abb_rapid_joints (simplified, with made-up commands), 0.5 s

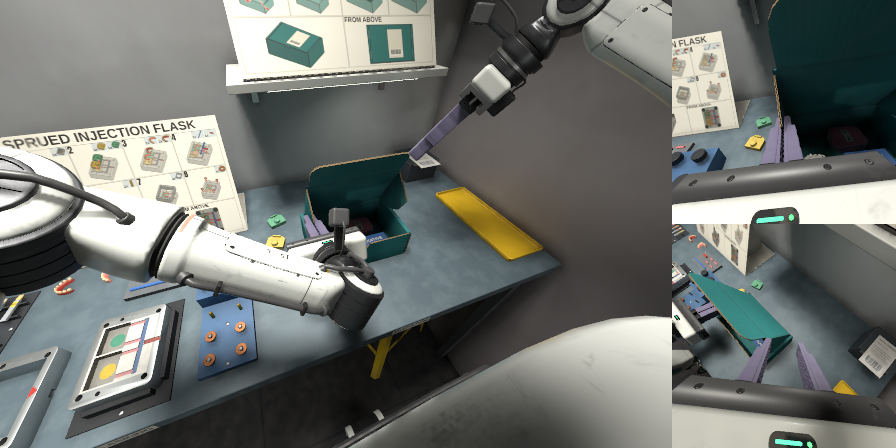R joints 116 77 -93 94 112 -83 -14, 497 -370 1040, 37 37 -85, 59 -80 -10, 47. L joints 100 -15 -118 100 31 -95 125, 511 -118 906, 94 -5 -33, -5 -100 0, 2. Torso joints 281. Base. Head -22 44. Camera 146 -31 1254, 67 -27 -69, -38 -93 0
T_ROB_R: MoveAbsJ [116.0,76.6,-92.7,94.2,111.5,-83.1,-13.7], v10, fine, tool0;
T_ROB_R: g_MoveTo 46.9;
T_ROB_L: MoveAbsJ [99.5,-15.1,-117.6,99.8,30.7,-94.7,125.3], v10, fine, tool0;
T_ROB_L: g_MoveTo 2.2;
Set_torso [280.7];
Set_base [0.0,0.0,0.0];
Set_head [-22.3,43.9];

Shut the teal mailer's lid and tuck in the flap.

T_ROB_R: MoveAbsJ [117.4,63.1,-95.0,81.0,116.5,-90.1,-33.5], v150, fine, tool0;
T_ROB_R: g_MoveTo 52.9;
T_ROB_L: MoveAbsJ [99.6,-15.2,-117.6,99.5,30.8,-94.9,125.2], v10, fine, tool0;
T_ROB_L: g_MoveTo 0.0;
Set_torso [279.6];
Set_base [-0.1,0.0,0.0];
